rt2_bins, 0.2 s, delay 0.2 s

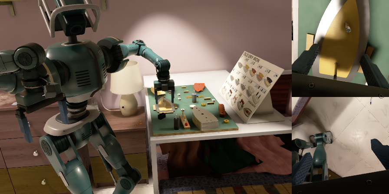R 307 -370 275, 0 0 -100, 0 -100 0, 110. L 247 392 50, 0 0 -100, 81 59 0, 79. Base. Camera 901 -714 603, -53 76 -38, 83 56 -6

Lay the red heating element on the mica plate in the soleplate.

0 128 128 128 128 128 128 0 133 160 140 128 128 122 46 128 128 128
